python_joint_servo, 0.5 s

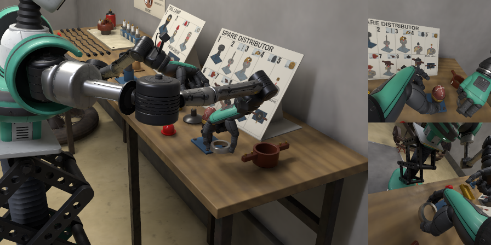R joints 99 59 -98 74 126 -97 -111, 474 -327 60, 1 -1 -100, -59 80 -1, 51, tips 15 13 124, 24 79 125, 6 80 125, -10 43 55, -22 42 51. L joints 59 8 -58 109 18 -80 98, 490 -169 157, 13 -70 -71, -98 -18 0, 47, tips 15 -5 125, 15 -89 125, 6 -43 75, -10 -40 66, -22 -39 60. Torso joints 235. Base. Camera -123 -1239 646, 42 80 -43, 89 -46 1
right.servo_j([1.722, 1.028, -1.711, 1.292, 2.203, -1.691, -1.946])
right.gripper.move(0.051)
right.move_thumb(0.015, 0.013, 0.124)
right.move_index(0.024, 0.079, 0.125)
right.move_middle(0.006, 0.080, 0.125)
right.move_ring(-0.010, 0.043, 0.055)
right.move_little(-0.022, 0.042, 0.051)
left.servo_j([1.026, 0.137, -1.004, 1.908, 0.316, -1.397, 1.716])
left.gripper.move(0.047)
left.move_thumb(0.015, -0.005, 0.125)
left.move_index(0.015, -0.089, 0.125)
left.move_middle(0.006, -0.043, 0.075)
left.move_ring(-0.010, -0.040, 0.066)
left.move_little(-0.022, -0.039, 0.060)
torso.move(0.235)
base.move(0.000, 0.000, 0.000)

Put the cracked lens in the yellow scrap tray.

right.gripper.move(0.036)
right.move_thumb(0.019, 0.052, 0.113)
right.move_index(0.022, 0.059, 0.121)
right.move_middle(0.006, 0.059, 0.119)
left.servo_j([1.017, 0.119, -1.022, 1.867, 0.295, -1.360, 1.717])
left.gripper.move(0.041)
left.move_thumb(0.015, -0.007, 0.125)
left.move_index(0.015, -0.085, 0.125)
left.move_middle(0.006, -0.043, 0.074)
left.move_ring(-0.010, -0.040, 0.065)
left.move_little(-0.021, -0.039, 0.059)
